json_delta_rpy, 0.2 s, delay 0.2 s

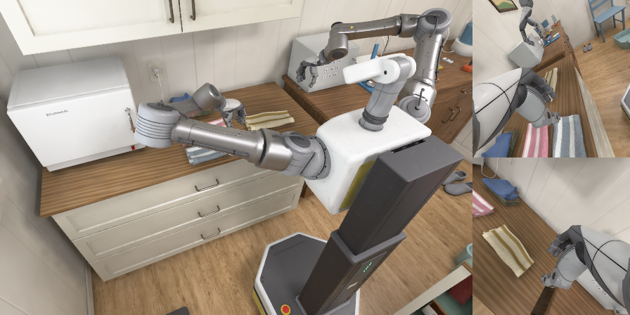R 583 -180 698, 0 0 -100, 98 21 0, 49, tips 13 18 134, 25 83 135, 7 83 135, -11 84 131. L 499 220 627, 4 -13 -99, -31 94 -14, 32, tips 15 -26 134, 25 -75 136, 7 -75 135, -11 -75 131. Base. Camera -358 633 1375, 63 -31 -71, -42 -91 3

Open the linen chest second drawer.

{"left": {"position": {"x": -18.5, "y": 4.9, "z": -16.1}, "rotation": {"roll": -0.5, "pitch": -0.1, "yaw": 0.9}}}
